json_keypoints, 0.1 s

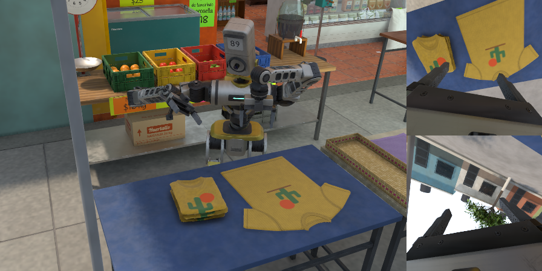R 506 -214 394, 89 45 -9, -41 70 -59, 110. L 449 59 345, 0 0 -100, 0 100 0, 110. Base. Camera 1924 -64 1091, -87 -6 -48, -7 100 2
{"right": {"points": [399.2, -267.7, 404.0, 532.4, -259.4, 432.2, 479.7, -169.0, 355.1]}, "left": {"points": [449.0, 59.0, 464.8, 449.3, 124.0, 344.8, 449.3, -6.0, 344.8]}, "base": [0.0, 0.0, 0.000]}

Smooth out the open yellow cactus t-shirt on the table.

{"right": {"points": [400.4, -224.4, 369.6, 532.8, -215.0, 337.6, 453.9, -117.1, 304.4]}, "left": {"points": [449.0, 59.0, 465.3, 449.2, 123.9, 345.3, 449.2, -6.1, 345.4]}, "base": [0.1, 0.0, 0.000]}
